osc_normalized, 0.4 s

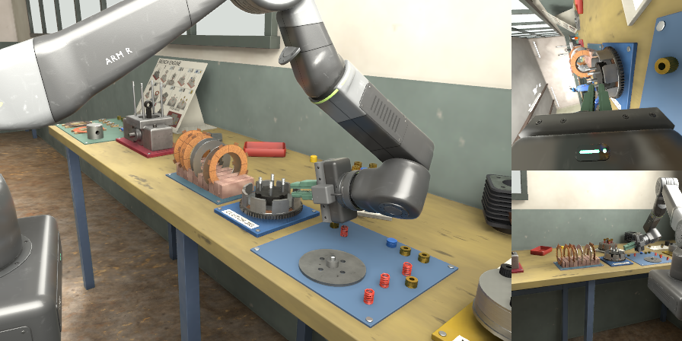R 607 99 73, -28 92 -27, 7 -27 -96, 7. Base. Camera 215 -562 360, 39 87 -31, 91 -41 2

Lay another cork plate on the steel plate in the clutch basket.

[-0.006, 0.021, 0.095, -0.015, -0.002, 0.000, 0.85, 0.000, 0.000, 0.000]
